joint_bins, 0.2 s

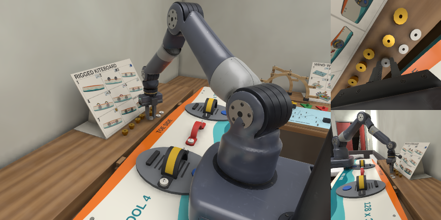R joints 35 64 64 0 52 0, 521 -318 24, -1 0 -100, -57 -82 0, 24. Torso joints 594. Base. Camera 83 482 477, 37 -83 -42, -91 -42 3

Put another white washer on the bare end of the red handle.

138 113 149 128 121 130 3 128 128 128 128
